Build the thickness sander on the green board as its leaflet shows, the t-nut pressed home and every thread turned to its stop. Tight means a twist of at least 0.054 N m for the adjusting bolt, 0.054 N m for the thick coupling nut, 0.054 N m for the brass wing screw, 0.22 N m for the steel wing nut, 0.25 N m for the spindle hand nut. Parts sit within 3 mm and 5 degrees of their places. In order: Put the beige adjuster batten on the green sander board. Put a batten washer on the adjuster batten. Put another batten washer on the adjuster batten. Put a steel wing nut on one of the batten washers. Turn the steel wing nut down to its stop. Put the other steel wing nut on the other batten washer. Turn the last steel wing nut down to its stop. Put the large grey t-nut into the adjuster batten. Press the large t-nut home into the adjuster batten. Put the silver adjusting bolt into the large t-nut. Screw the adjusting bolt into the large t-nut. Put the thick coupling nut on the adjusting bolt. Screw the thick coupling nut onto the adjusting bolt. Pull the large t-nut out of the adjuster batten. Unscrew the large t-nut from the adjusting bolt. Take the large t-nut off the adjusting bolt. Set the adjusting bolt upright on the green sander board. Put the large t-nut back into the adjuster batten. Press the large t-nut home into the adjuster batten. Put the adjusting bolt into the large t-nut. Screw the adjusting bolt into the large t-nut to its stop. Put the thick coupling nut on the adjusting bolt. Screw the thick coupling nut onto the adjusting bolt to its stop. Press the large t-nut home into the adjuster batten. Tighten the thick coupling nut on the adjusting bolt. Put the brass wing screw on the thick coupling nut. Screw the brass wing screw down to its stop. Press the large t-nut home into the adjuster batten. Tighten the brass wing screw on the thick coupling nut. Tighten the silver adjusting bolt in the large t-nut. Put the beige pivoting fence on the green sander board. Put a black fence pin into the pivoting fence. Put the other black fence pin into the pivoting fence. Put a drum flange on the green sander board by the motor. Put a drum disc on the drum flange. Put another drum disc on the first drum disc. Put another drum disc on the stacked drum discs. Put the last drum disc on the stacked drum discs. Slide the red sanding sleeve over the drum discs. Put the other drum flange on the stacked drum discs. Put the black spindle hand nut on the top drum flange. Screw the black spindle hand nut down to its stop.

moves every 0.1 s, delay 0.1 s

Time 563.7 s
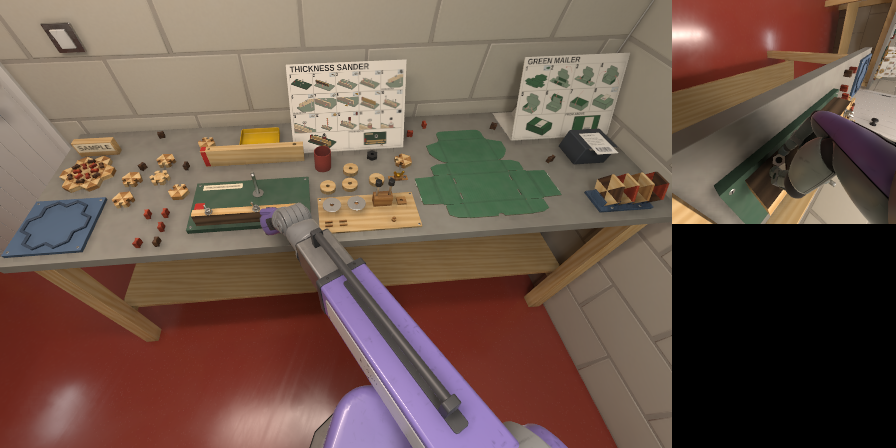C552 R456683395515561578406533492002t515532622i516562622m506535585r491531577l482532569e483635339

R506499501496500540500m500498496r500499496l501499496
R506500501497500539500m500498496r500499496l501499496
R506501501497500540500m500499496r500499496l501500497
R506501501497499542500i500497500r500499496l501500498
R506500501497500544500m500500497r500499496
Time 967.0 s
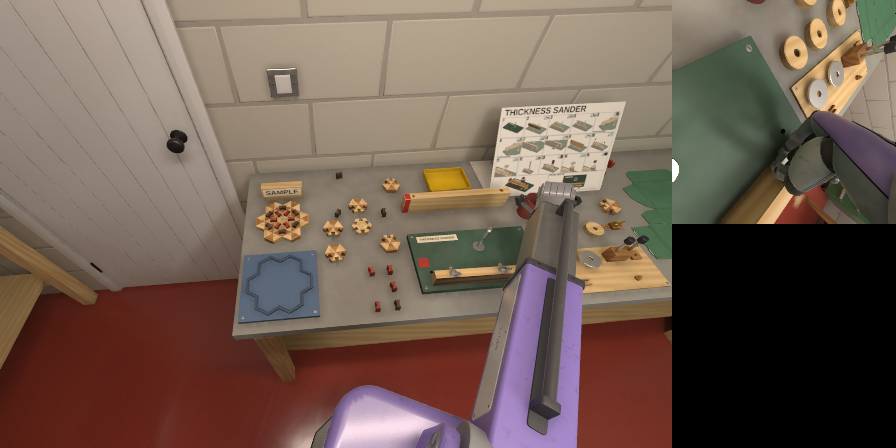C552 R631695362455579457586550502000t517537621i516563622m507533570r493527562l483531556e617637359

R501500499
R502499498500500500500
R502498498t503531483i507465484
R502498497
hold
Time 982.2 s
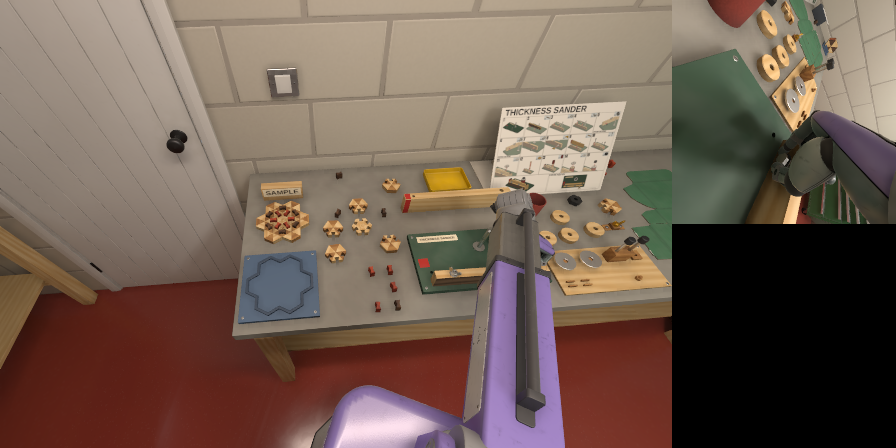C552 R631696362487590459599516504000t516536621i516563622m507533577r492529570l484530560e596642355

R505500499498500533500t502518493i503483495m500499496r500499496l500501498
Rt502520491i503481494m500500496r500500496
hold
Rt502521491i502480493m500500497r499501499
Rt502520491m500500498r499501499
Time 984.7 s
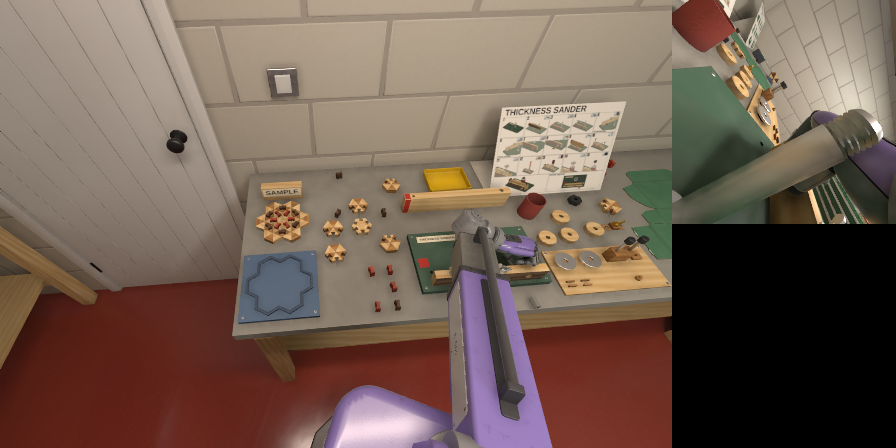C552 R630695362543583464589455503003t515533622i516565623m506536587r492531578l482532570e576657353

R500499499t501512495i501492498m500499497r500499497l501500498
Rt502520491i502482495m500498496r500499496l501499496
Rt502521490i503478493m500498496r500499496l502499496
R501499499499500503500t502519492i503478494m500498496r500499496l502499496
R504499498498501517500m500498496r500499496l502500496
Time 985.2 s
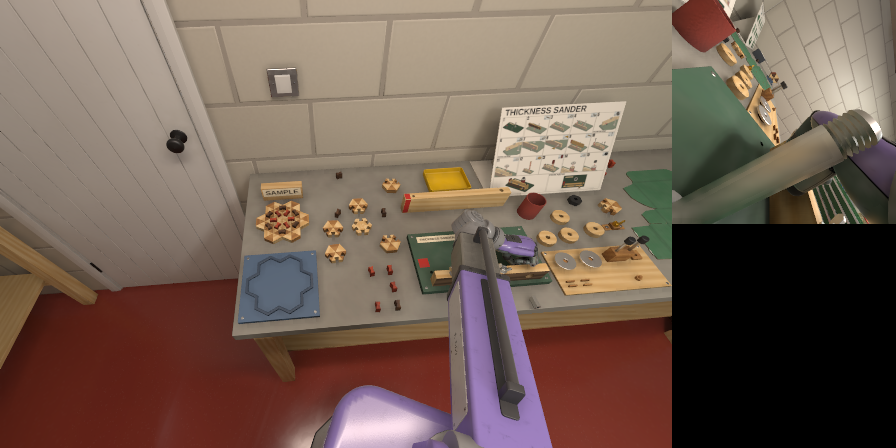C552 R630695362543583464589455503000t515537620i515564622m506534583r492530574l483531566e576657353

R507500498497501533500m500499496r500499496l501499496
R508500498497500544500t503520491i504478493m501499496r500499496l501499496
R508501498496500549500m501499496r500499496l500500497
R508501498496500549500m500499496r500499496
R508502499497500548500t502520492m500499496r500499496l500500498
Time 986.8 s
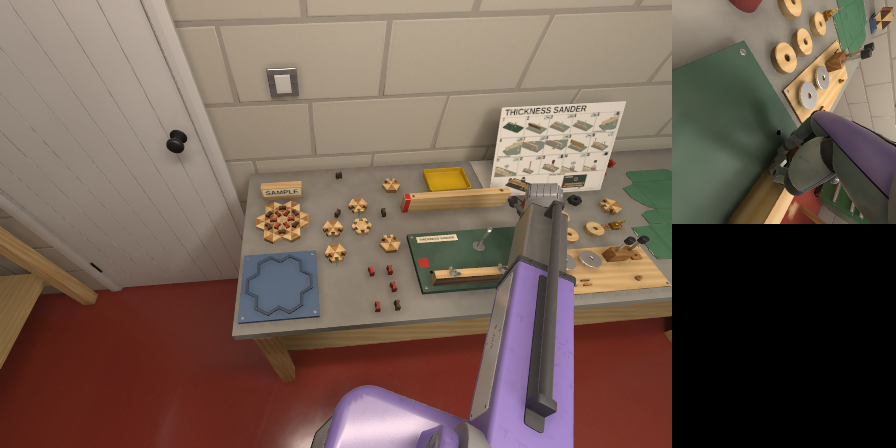C552 R631695362473587459595531503000t516534622i517564623m507532572r493528564l483530557e606638357

R492500499504500454500t500497499i500505500
R493501499504500457500t499490500i499509500m500501507r499501505l500501504
R495501499502499472500m500502509r499501506l500500505
R498501500501499488500i498504500m500503509r499502510l499501510
Rm499503508l500500505
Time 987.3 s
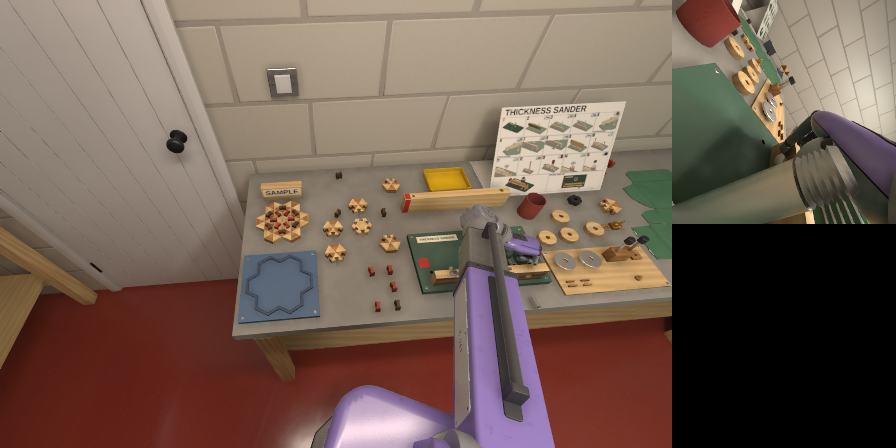C552 R630695362535586464593463503011t516526621i517572623m507532578r492529568l483531560e579653353

Ri499499500m499503505r499502506l500501503
Ri500498500m500501503l500501505
R500499499500500498500t500504500m500501502r500501502
R499499498500500494500t500507501i500495500l500501504
R499500498500500493500t500510501i500493500l500501502
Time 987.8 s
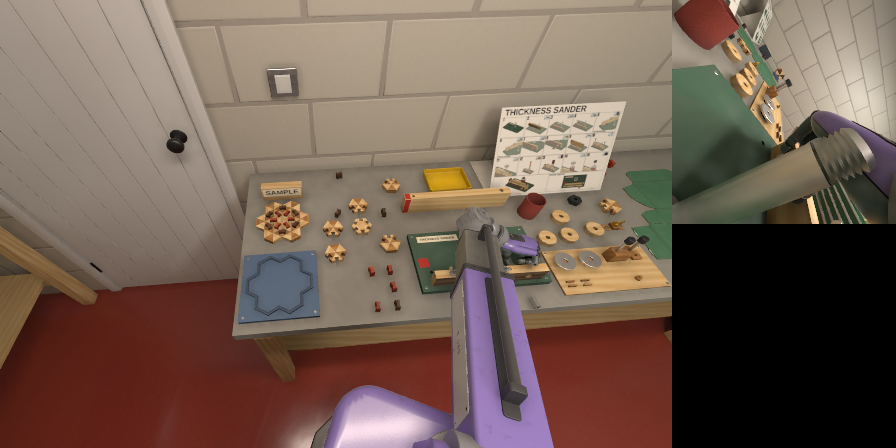C552 R630695362538585464592460503014t515524621i515572623m507536585r491531577l482532569e578655353

Rt499509500i500490499
Rt500504500i500495500
Rt500501499i500499500
Rt500509496i501491498m500499499r500499498l501500499
Rt502518492i503482495m500498496r500499496l501499496
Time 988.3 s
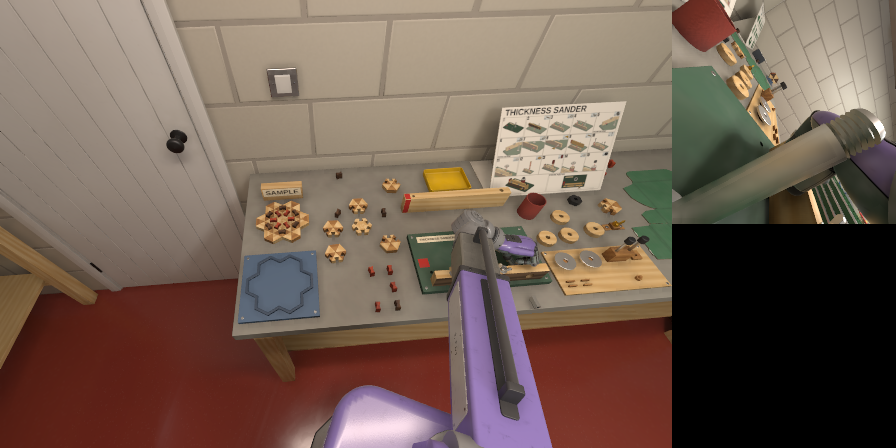C552 R630695362543582464589455503003t516533622i516565623m506536586r492531578l482532570e576657353

R502499499500501511500t502523490i504476493
R505500498498501528500t502518493i503481495m500498496r500499496l502499496
R508500499497500542500t501515494i501484496m500498496r500499496l502500496
R508500499496500547500t502517493i501482495m500499496r500499496
R508501499496500548500t502519492i502480494m500499496r500499496l501499496
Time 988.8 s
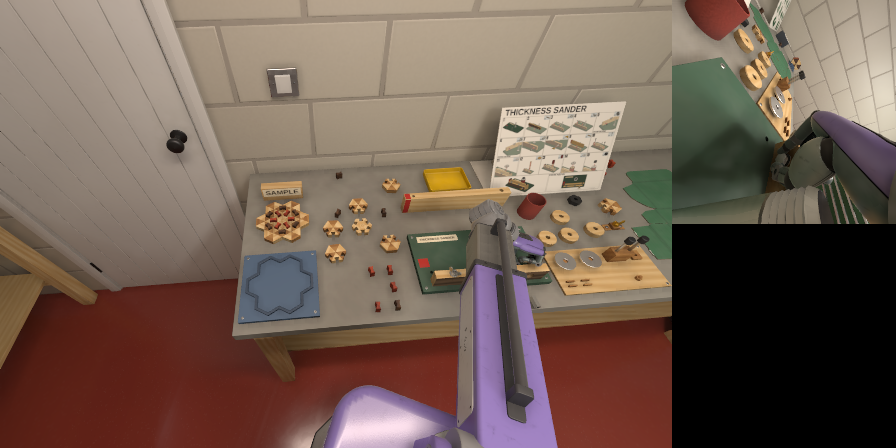C552 R630696362515591461599485503000t516536621i517562622m506533581r492530573l483531564e587647354

R507501499496500549500t502521491m501499496r500499496l500499496
R505501499498500539500m501499496r500499496
R503500499499500522500i503481494m500499496r500499496l500500498
Rt502522490m500500496r500500497l500501498
hold
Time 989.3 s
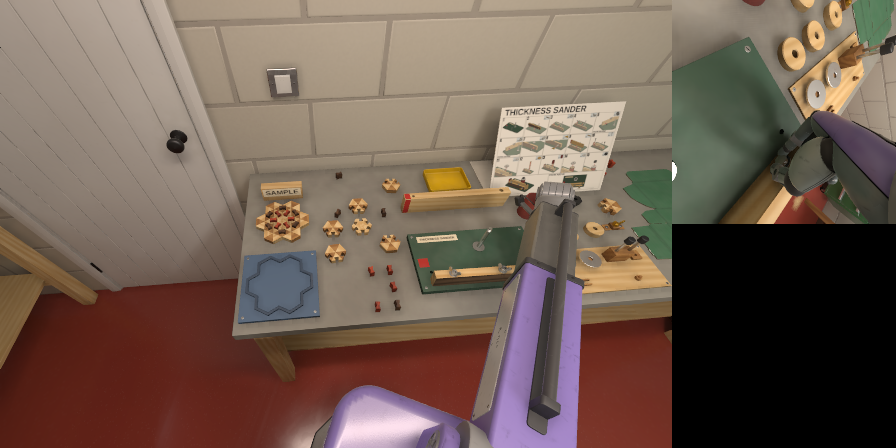C552 R631695362456579457587550502000t516535621i516561622m507532575r493527566l483530559e617637358

hold
R500501499500500500500t501511496i502490498
R499500499500500497500t500499500i500499500m500500501r500500501l500499501
R497499499501500483500i500501500
R495498499503500468500
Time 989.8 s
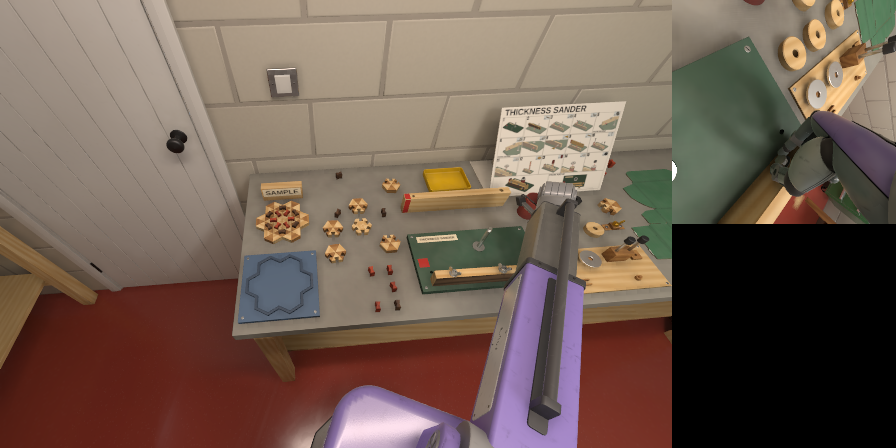C552 R631695362457579457587549502000t516534622i516561622m507532572r493528565l483531557e616637358

R493497498504499458500t500500499i500501500
R492498498504499455500i500501500
R492499498503500454500t500496500i499505501m500500501l500500501
R493501499504500457500t499494501i498507501m500502505r499501505l500501504
R495501499503499471500i498507501m500502506r499501506l500501505
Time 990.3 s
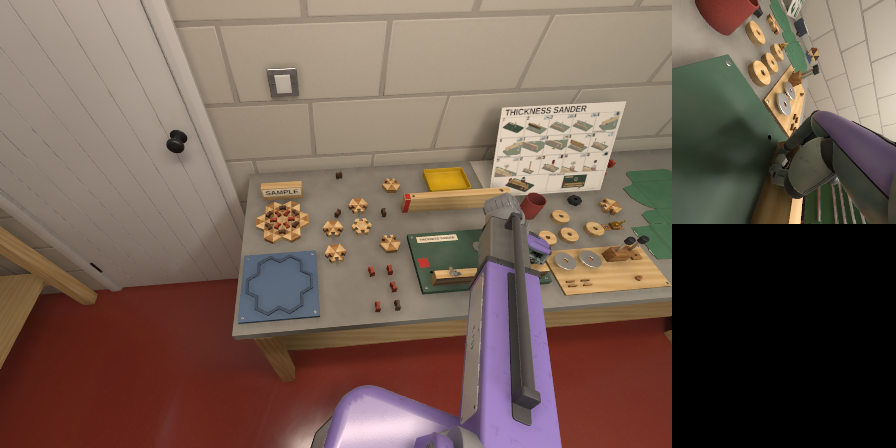C552 R630695362514591462599486503001t516532621i516564622m507532573r493528566l483530558e587646354

R498500499501499487500i498506500r499503509l500502509
Ri499504500m499501503l500501507
Rm499501503r499502505l499501504
Rm500501503l500501502
R500499498500501498500t500505500i501495500m500502507r500501502l500501503
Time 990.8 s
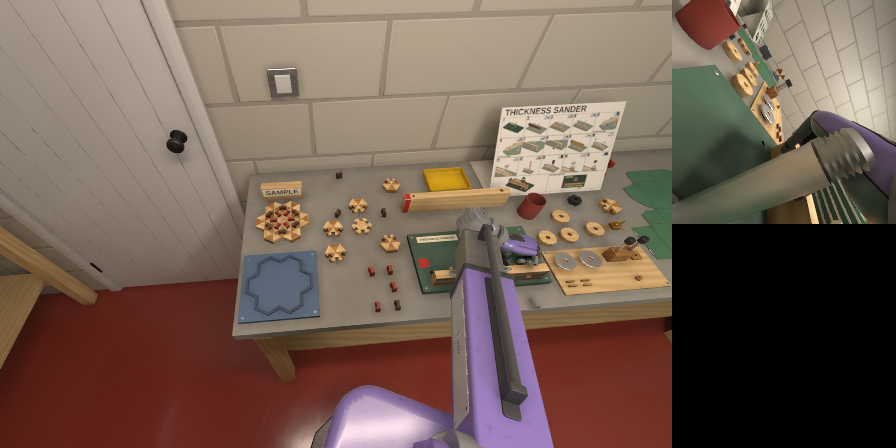C552 R630695362538585464592461504011t515527622i515570623m506535581r491531577l482532567e578654353

R500500498501501494500t500506500i501493499
R499500498501500493500i501493499
Rt500505500
R500499499t500501499i500502500l500500501
Rt500509497i500493499m500499498r500499497l500500499
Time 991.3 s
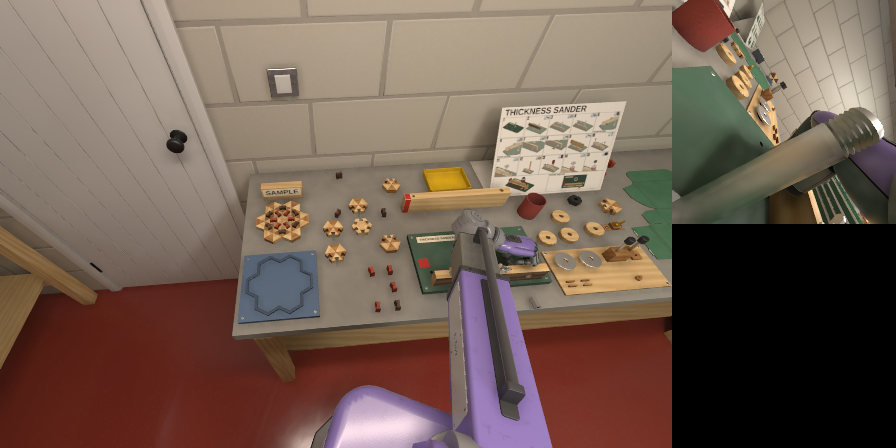C552 R630695362544583464589454503003t516533622i516565622m506536587r492532578l482532570e576657352

R502499499499501511500t501516493i502484496m500498496r500499496l501499496
R505500498497501528500t500511496i501488498m500498496r500499496
R508500498496500542500t500508497i501490498m500498496r500499496l502499496
R508500498497500547500t501508497i501491498m500498496r500499496l502500496
R508501499497500549500t501510496i501489497m500498496r500499496l501500496
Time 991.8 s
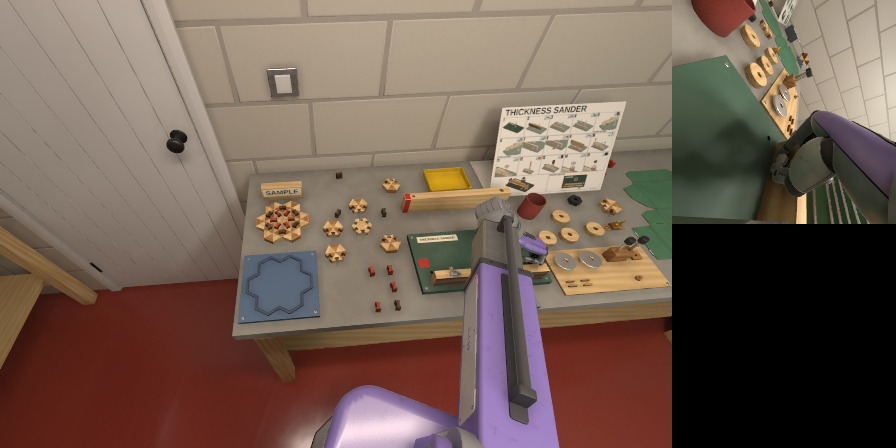C552 R630696362508592460600493504000t515535621i516563622m506534582r492530574l483531565e587647354

R507501499496500549500t502513495i502488497m500499496r500499496l501499496
R506500499497500540500t502516494i502486496m500499496r500499496l500499496
R504499499499500522500t502518492i503484495m500499496r500499496
Rt502520491i503481494m500499496r500500496l500500498
Rt501519492m500499496l500501498
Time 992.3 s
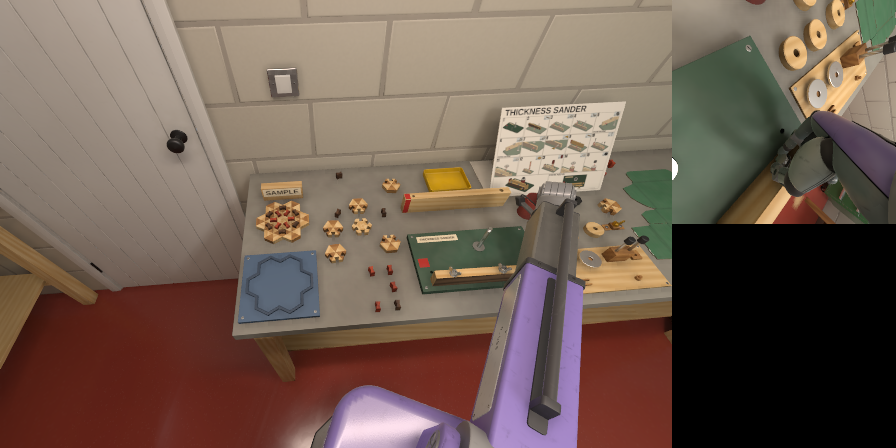C552 R631695362455578457586551503000t516536621i517562622m507532576r493527566l483530558e617637358

Rt501520492i502480494r499501498
R500501499t501515494i501485496m500500498
R500501499500500500500t500506498i500495499m500500501r500500501l500500501
R500500499500500496500t500500499i500501500
R498499499502500482500i501501500m500500502
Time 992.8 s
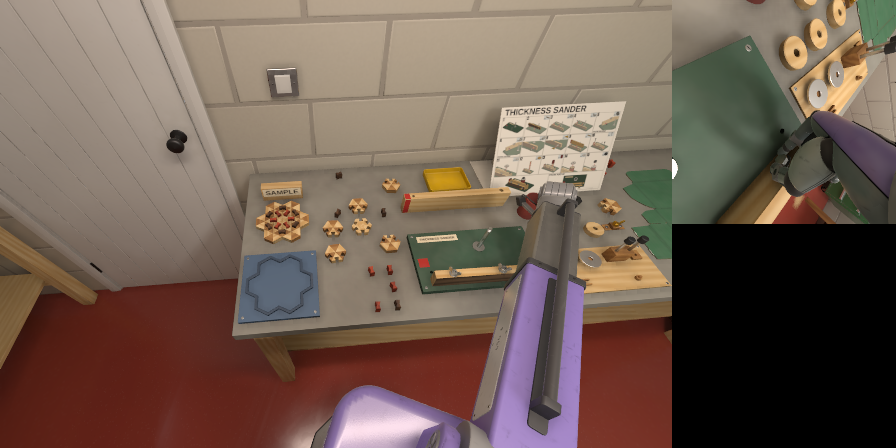C552 R631695362456579457586550503000t517534621i517562622m507531573r493528564l483531557e617637358

R496497499503500468500t500500499i501501500
R493497499504500459500t500500499i500502500
R492498499504500456500t500498500i500503500
R492500499504500455500t499493500i499507500m500501504r500500503l500499504
R493501499503499457500t499491501i499508501m500501503r499501506l500500505
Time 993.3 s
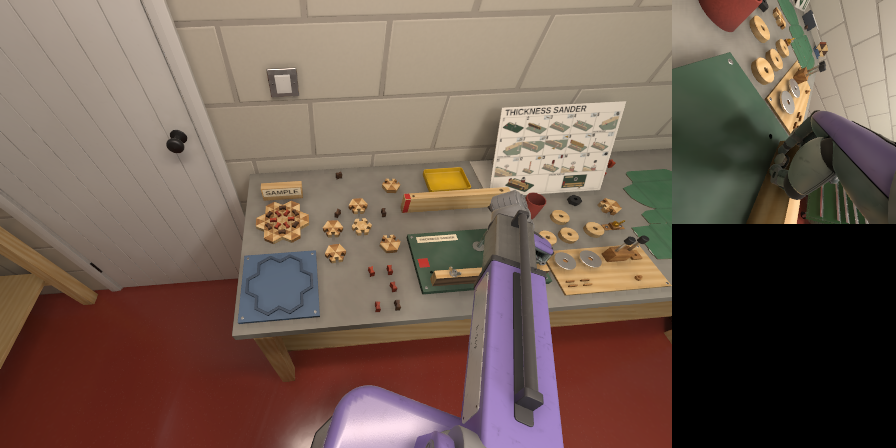C552 R630695362508592461600493503001t517532621i517566622m507531575r493528565l483531557e593642355

R495501500502499471500t499493501i498507501m500503507l500501506
Rm500503506r499503507l500501504
Ri499501500m500502505l500500506
Ri500499499m500501503r499502505l500500505
Ri500498499m500501503r500501503l500501506
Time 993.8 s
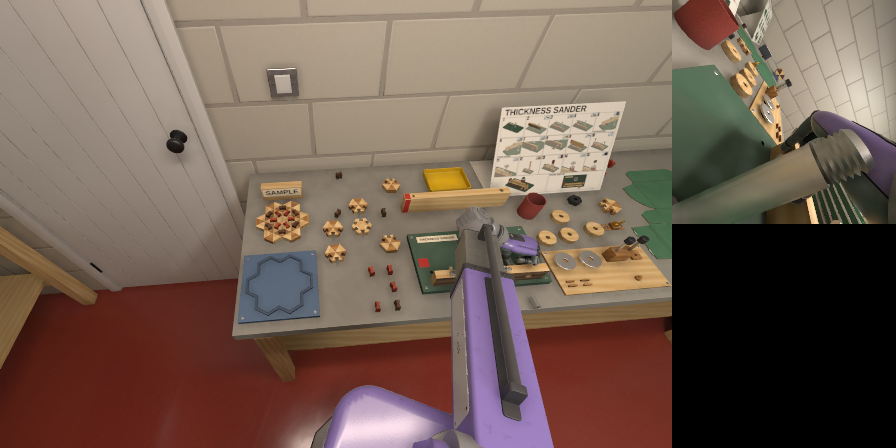C552 R630695362538585464592461503015t515523622i515574623m507535583r492531575l482531566e578654353

Ri500499500m500501503l500501502
R500500499500500498500t500503500i500495500m500501502r500500501l500501503
R500500498501500494500t500507500i500491500
R499500498501500493500t500510500i501489499
Rt500505500i500496499
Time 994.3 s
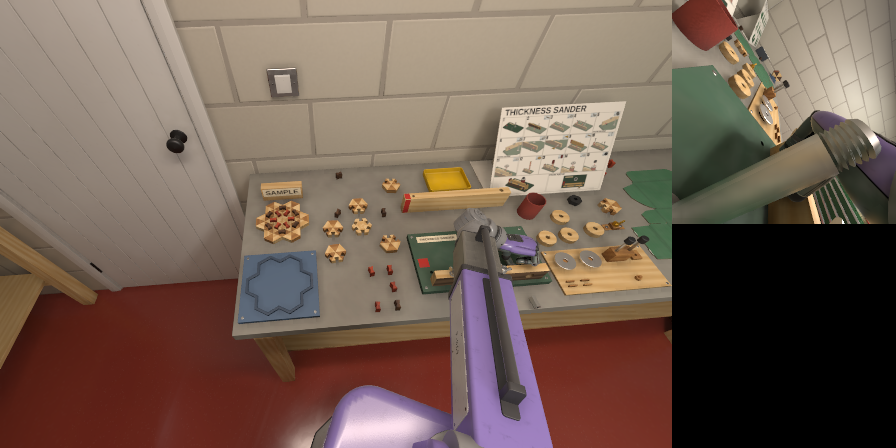C552 R630695362542584464590456503008t515528622i516566623m507536586r491531578l482532570e577656353

R500499499t500504498i500495499m500500499r500500498l500500499
Rt501510495i502487497m500499496r500499496l501500497
R500499499500500501500t502518492i503478494m500498496l502499496
Rm500498496r500499496l502499496
R502500499499501510500t502514495i503481494m500498496r500499496l502499496
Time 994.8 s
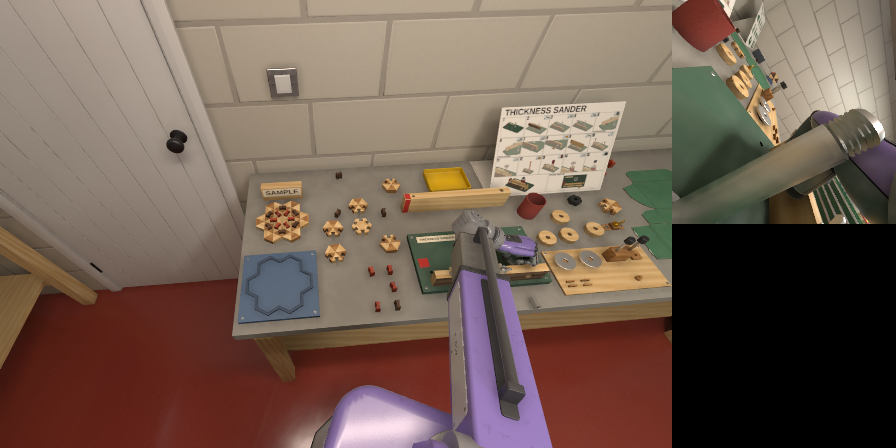C552 R630695362543583464589455503000t515535619i516563622m507534583r491530576l483531567e576657353

R505501498497501527500t502515494i503479493m500499496r500499496l501499496
R507500498496501542500i504479493m500499496r500499496l501499496
R508500498497500548500t503517494i504477493m500499496r500499496l501500497
R508501498497500549500m500499496r500499496l500500497
R507502499497500549500m500499496r500499496
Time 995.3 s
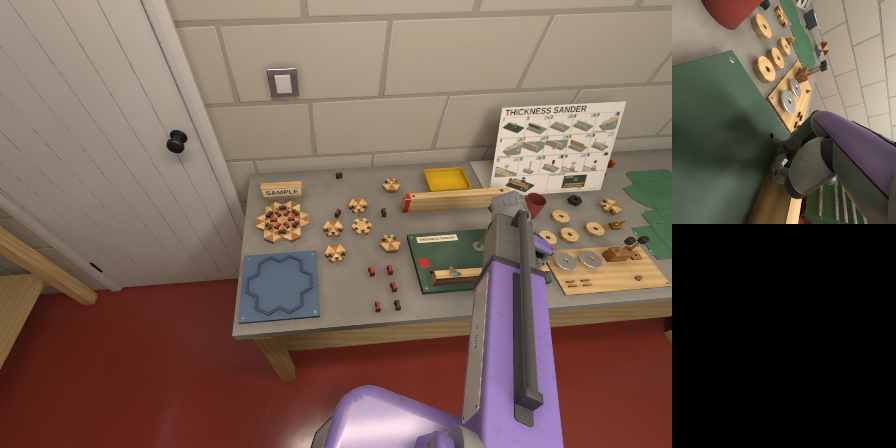C552 R631695362492591460599510503000t516535620i518561622m507533577r492529570l484530560e593643355

R505501500497500539500t502519493i502479493m500499496r500499496l500500498
R502500499499500522500t502519492i502480493m500500496r500500496l500501499
Rt503521491i502481493l500501499
R499501499
Rt503519492m500500498r500501498
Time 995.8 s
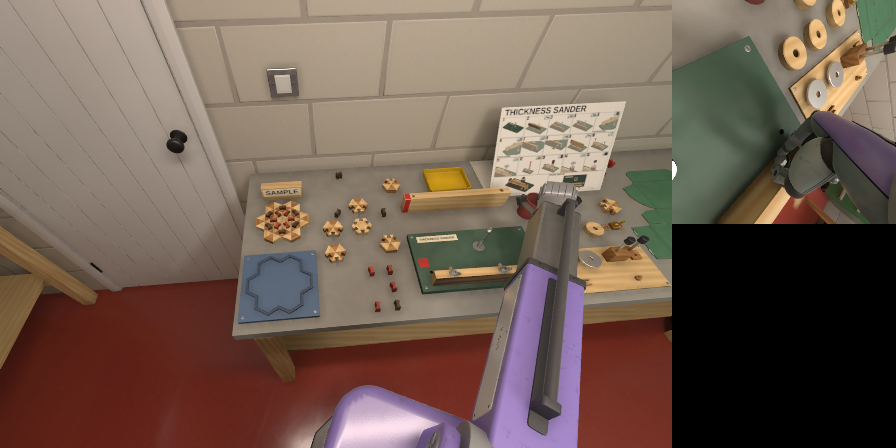C552 R631695362455579457586550502000t516535620i517561622m507532571r492528565l483531557e617637358

hold
R500500498500500500500
R500499498500500499500
hold
hold
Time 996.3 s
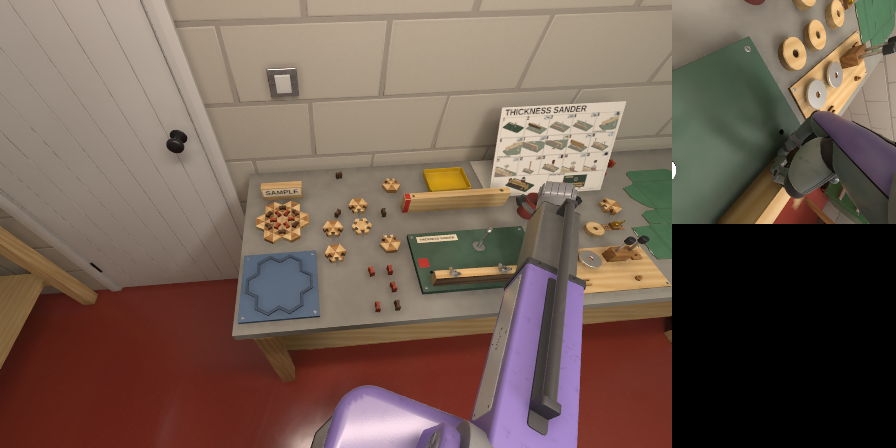C552 R631695362456579457587550503000t516535620i516561622m507532570r493528564l483531557e617637358

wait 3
R500500498t501510496i501489497
Rt500499500i500499500r500500501
R499501498i500501500r500500501
Rr499500500
Rt500500499i500501500r500500499
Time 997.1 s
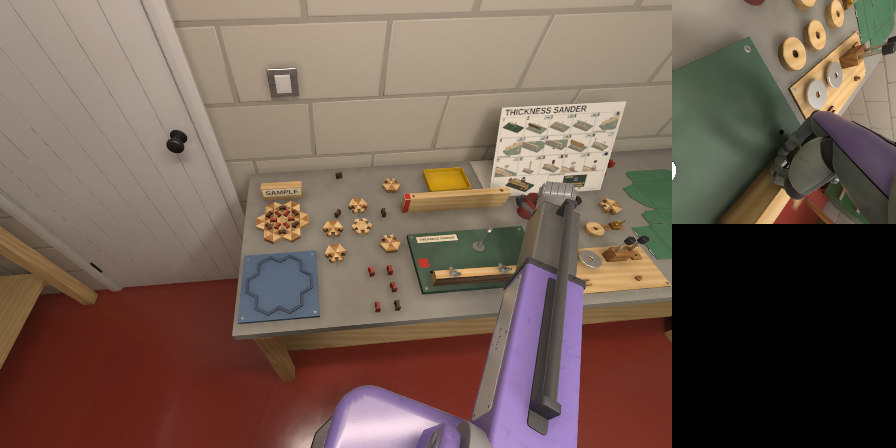C552 R631695362456579457587550503000t516533621i516562622m507532570r493528564l483531557e617637358

Rt500499500
Rt500495500i499505500m500500501r500501500
Rt500493501i499508500m500500503r499501506l500500502
Ri498510500m500502510r499501508l500500509
Rt499497501i498510500m500501507r498503513l500500506
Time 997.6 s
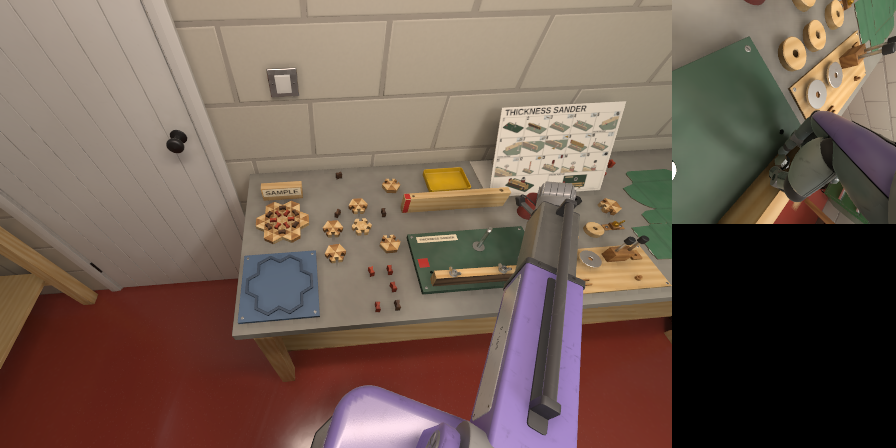C552 R631695362456579457587549503005t516528621i516564622m507532571r493528565l483531557e616637358

Ri498509501m499503511r498504512l500501509
R501499499i498508501r498504510
R502496500m500502507r499505509l500501505
R501495502500500498500r499505507
R500494504501500492500m500501502r499505505l500501502
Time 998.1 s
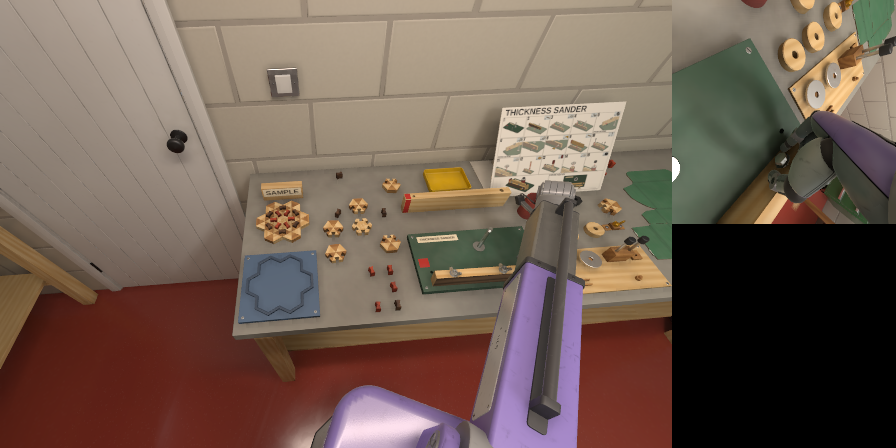C552 R631694362457579457587549503014t515525622i515574623m506535584r491531579l482531568e616636358

R498495506501500487500i499499500r500500499
R498496505501500487500i501495500r501498496
R498498503501500490500i501494500r501497495
R499498501
R500499500
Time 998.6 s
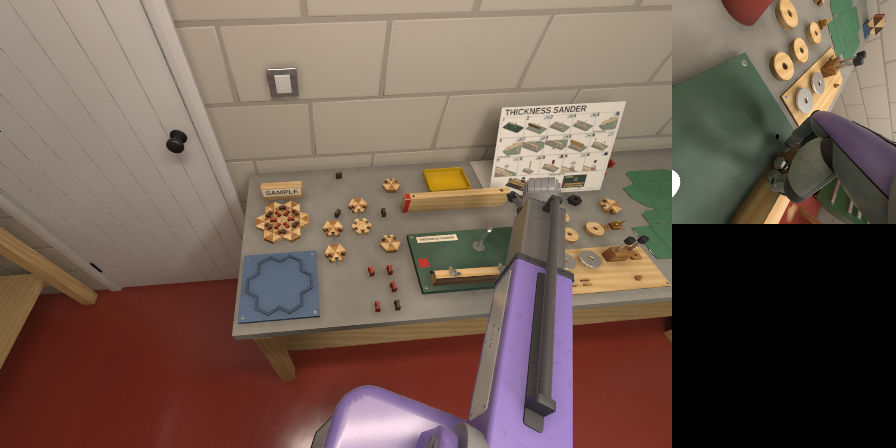C552 R631692365471586458594534503013t515525622i515571623m506536586r491532580l482532570e608635359

hold
hold
hold
R506494501494499494500
R514491503487499487500
R522492506479499479500
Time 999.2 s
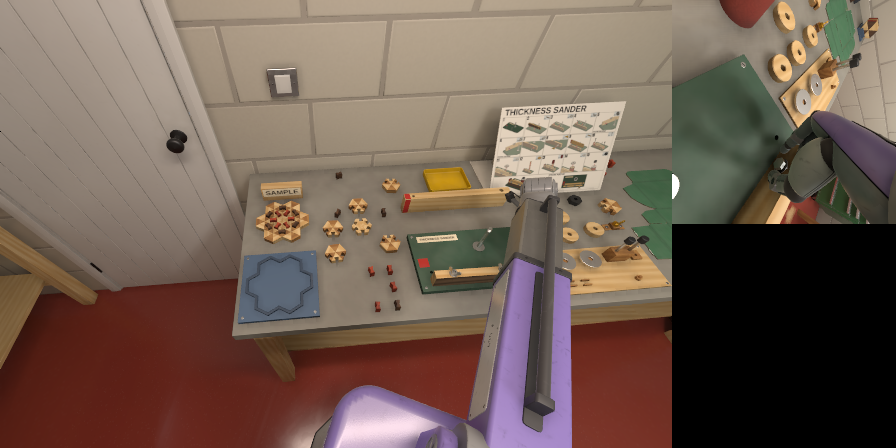C552 R632692365474586456595530503012t515525622i515570623m506536586r491532579l482532570e607635361

R527497507475499475500
R529500508472498472500
R529503506473498473500
R524506503477498477500
R519508500482498482500
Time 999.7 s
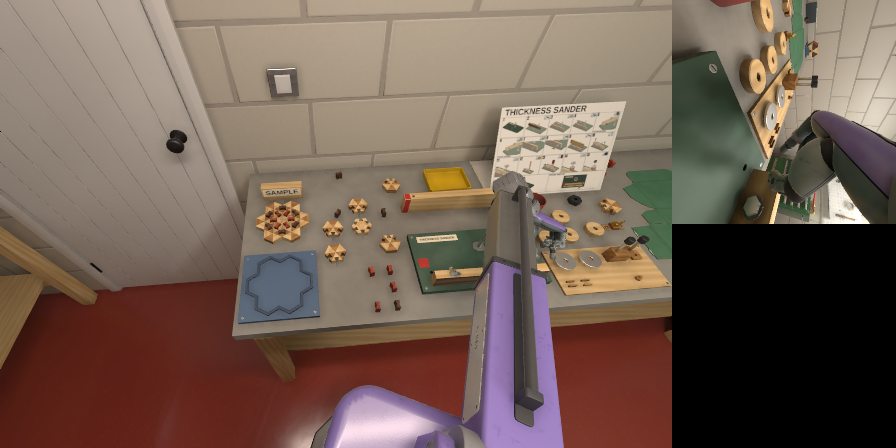C552 R646690367507565424600490500012t515525622i515570623m506536586r491532579l482532570e605651380

R511506499490499490500
R504502499496499496500
hold
hold
hold
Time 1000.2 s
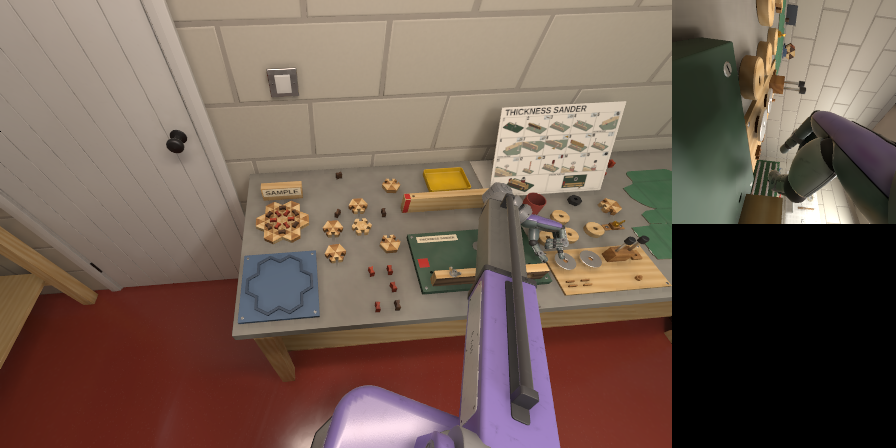C552 R651691367517549415597475505012t515525622i515570623m506536586r491532579l482532570e605663384

hold
Rt500493502i500510500m500504505r500500501
Rt499473503i501533495m498521519r499506512l499502506
Rt499456497i504551484m497559528r495539534l494519526
Rt500449484i506548477m498578516r494574531l488558530
Rt499464482i505527482m500568498r494590505l488583503
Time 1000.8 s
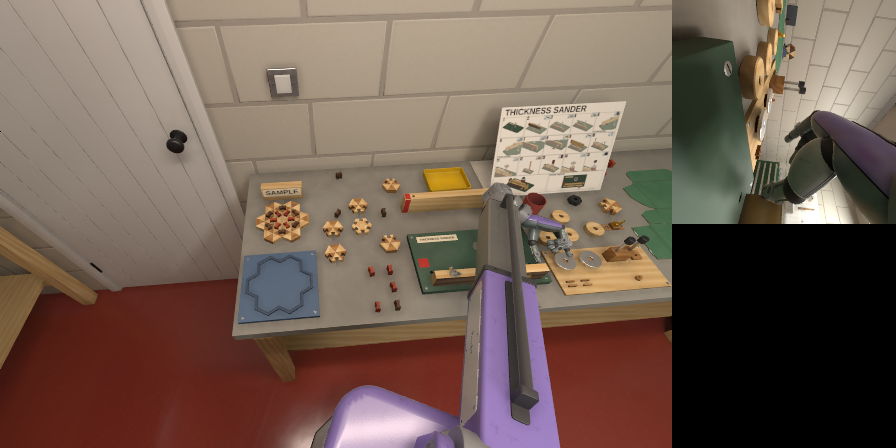C552 R651691367517549415597475505065t514500625i516601619m504559607r490541595l481536580e605663384

Rt500481486i503512489m501537491r500563489l490567485
Rt501493493m501519491r503529487l498533480
Rt501497496m500509495r503509493l500512487
Rt501499498l501506492
hold
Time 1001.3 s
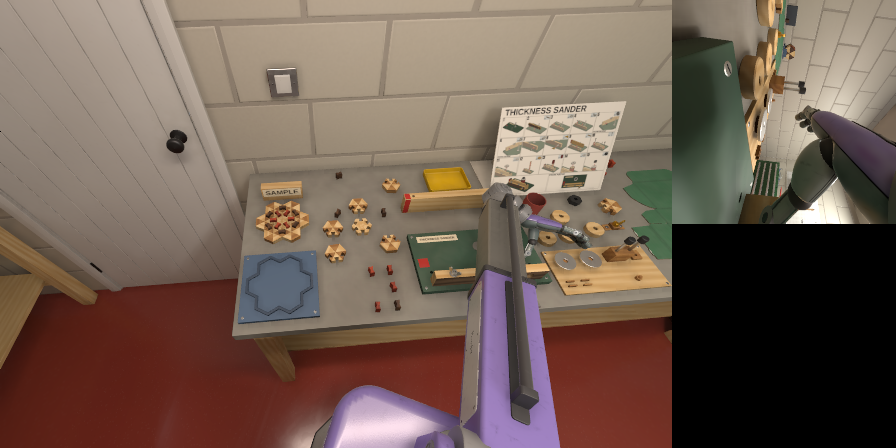C552 R651691367517549415597475505093t515463606i521630599m504631604r487630601l468620582e605663384

hold
Rl500501499
hold
hold
hold
R504500495
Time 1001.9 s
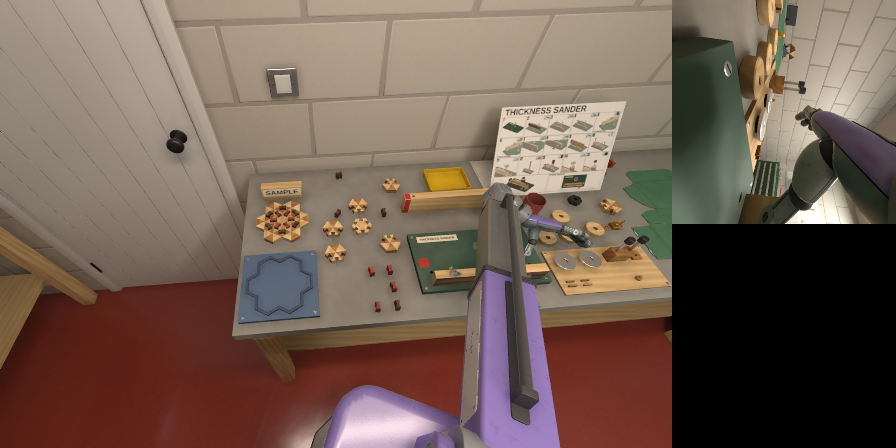C552 R651691367517549415597475505093t515463605i521630599m504632603r487632599l468624576e605663384

R507500492
R506500491
R503499492
R501499494
R500499496
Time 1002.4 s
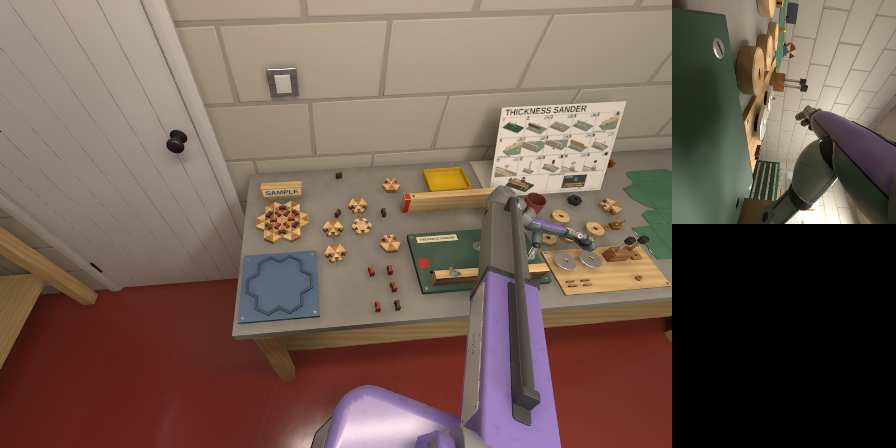C552 R653692364517549415597475505093t515463605i521630599m504632603r487632599l468624576e607664382

hold
R500499498
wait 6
R499499500
hold
hold
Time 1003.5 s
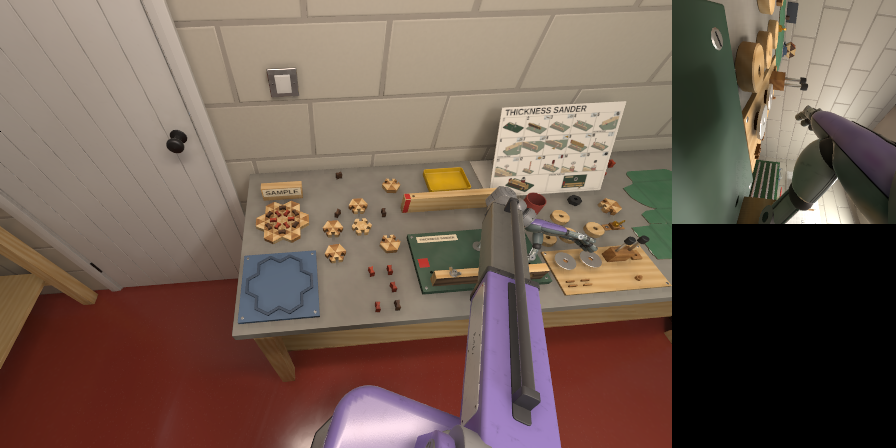C552 R653692364517549415597475505093t515463605i521630599m504632603r487632599l468624576e607664381

hold
R501499497
R501499495
R501499493
R500499492
R501499490
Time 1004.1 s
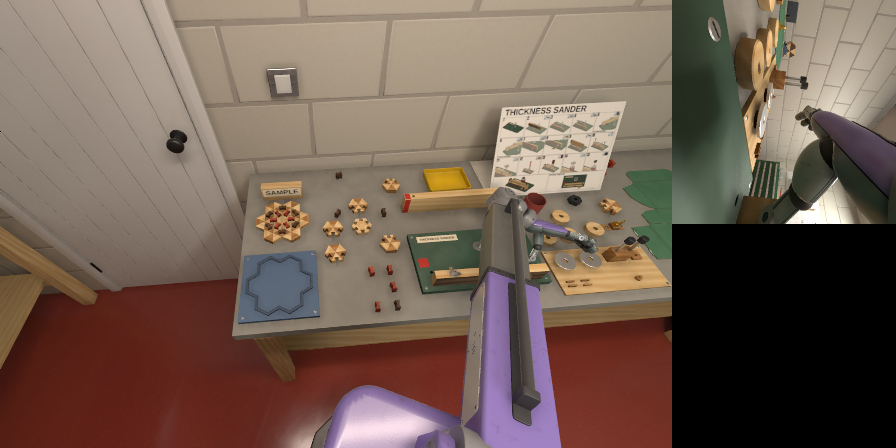C552 R653692362517549415597475505093t515463605i521630599m504632603r487632599l468624576e607664380

R501499489
Rt497501500
Rt495501501
Rt493501501
hold
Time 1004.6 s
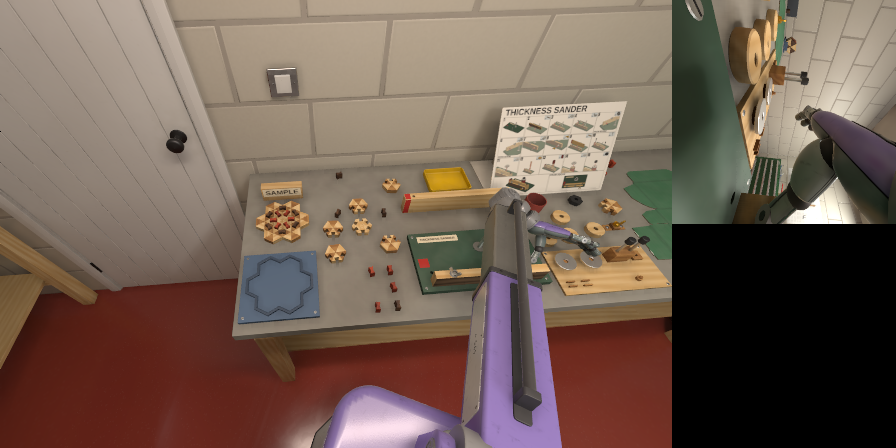C552 R653691360515550415597475502093t519462604i521630599m504632603r487632599l468624576e608662378

Rt491501501
hold
Rt490502501
Rt489502500
Rt488502500
R500502494t488502500
R500504493t488502500
R499505493t488502500
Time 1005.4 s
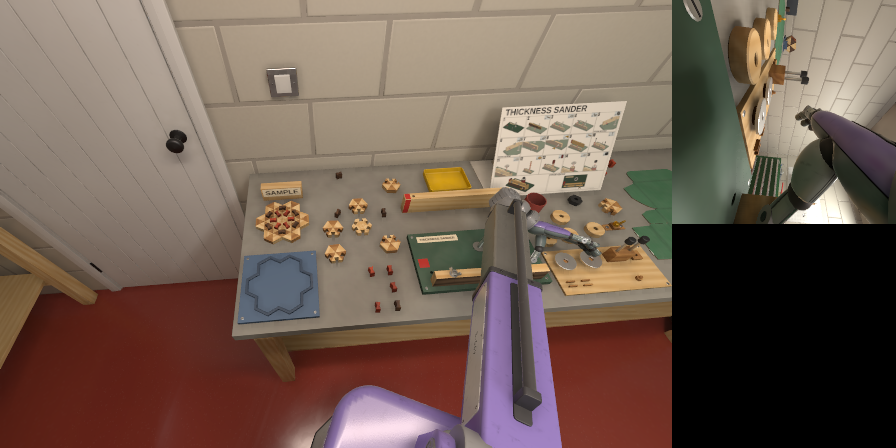C552 R653692360515550415597475502093t517462604i521630599m504632603r487632599l468624576e608663378

R498504493
R497503493t490502500
R496501492
R495500492
R495499492
